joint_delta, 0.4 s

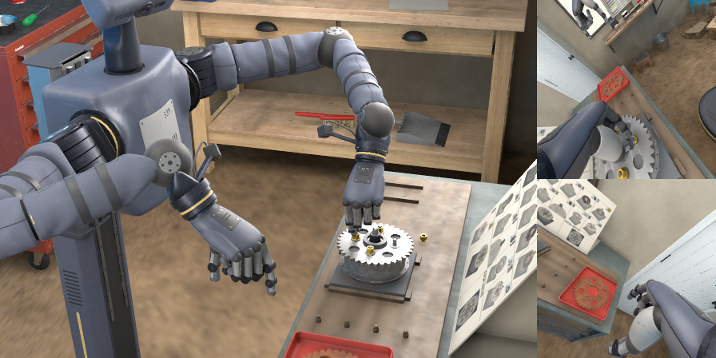R joints 119 81 -101 127 77 -76 48, 459 -323 1103, 1 0 -100, 100 0 1, 56, tips 15 -1 125, 15 95 126, 6 44 74, -10 40 65, -22 39 59. L joints 96 41 -102 100 113 -49 -37, 506 75 974, 1 0 -100, -9 100 0, 0, tips 17 -40 122, 17 -53 124, 6 -45 64, -10 -43 57, -22 -41 52. Torso joints 697. Base. Camera 939 -1207 1826, -38 79 -48, 91 42 -4

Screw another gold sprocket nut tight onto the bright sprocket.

R505495504495508493498501i500500500m500500499r500500500l501500500 L435399591312628214068501t499493497i501508496m500500500r500500500l501500500 T494 B500500500
